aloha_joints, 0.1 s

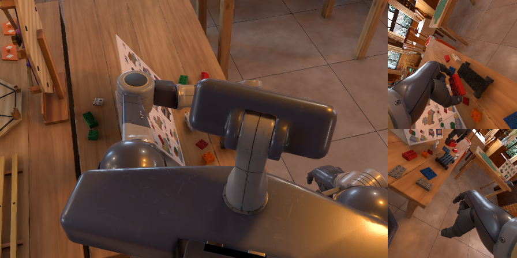R joints 88 69 -114 128 46 -50 21, 362 -200 113, 0 0 -100, 87 49 0, 54, tips 15 0 125, 15 94 125, 6 43 75, -10 40 66, -22 39 60. L joints 16 83 -98 79 44 -85 73, 580 90 151, -4 26 -97, -99 -15 0, 38, tips 15 -10 124, 16 -82 125, 6 -45 63, -10 -42 56, -22 -41 51. Torso joints 576. Base. Camera -304 0 1129, 62 15 -77, 23 -97 0
[0.275, 1.443, -1.705, 1.382, 0.776, -1.476, 1.277, 0.40, 0.015, -0.010, 0.124, 0.016, -0.082, 0.125, 0.006, -0.045, 0.063, -0.010, -0.042, 0.056, -0.022, -0.041, 0.051, 1.541, 1.204, -1.997, 2.228, 0.802, -0.869, 0.370, 0.57, 0.015, 0.000, 0.125, 0.015, 0.094, 0.125, 0.006, 0.043, 0.075, -0.010, 0.040, 0.066, -0.022, 0.039, 0.060, 0.576, 0.000, 0.000, 0.000]

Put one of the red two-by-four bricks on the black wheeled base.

[0.199, 1.360, -1.742, 1.256, 0.738, -1.495, 1.411, 0.24, 0.017, -0.045, 0.117, 0.019, -0.048, 0.117, 0.006, -0.045, 0.063, -0.011, -0.042, 0.057, -0.021, -0.041, 0.052, 1.540, 1.205, -1.996, 2.229, 0.803, -0.869, 0.370, 0.57, 0.015, 0.000, 0.125, 0.014, 0.094, 0.125, 0.006, 0.043, 0.075, -0.011, 0.040, 0.066, -0.021, 0.039, 0.060, 0.576, 0.000, 0.000, 0.000]
